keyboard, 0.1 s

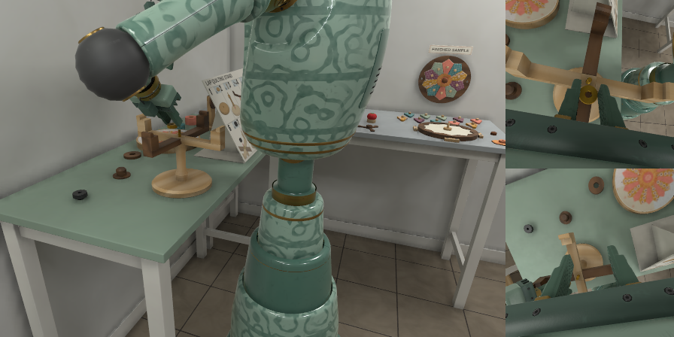R -248 112 1011, -24 96 11, 40 -1 92, 50. L -204 235 890, 27 74 61, 91 0 -41, 26. Base. Camera 434, 1 38 92, 100 -2 0

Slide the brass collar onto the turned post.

L> d1 w3 x26
